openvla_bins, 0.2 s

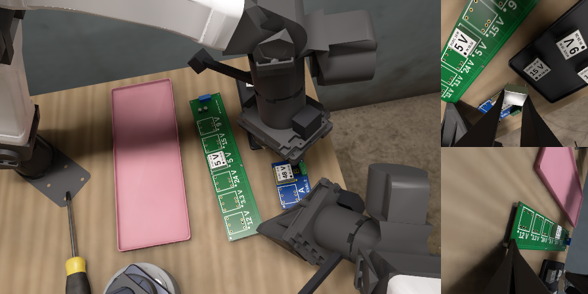R 62 119 538, -55 -17 81, -59 -61 -53, 0. L 65 -19 555, 21 54 82, 72 -65 24, 24. Camera 562, -9 -41 -91

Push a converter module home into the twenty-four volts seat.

128 128 128 128 128 128 0 114 138 124 130 108 74 47
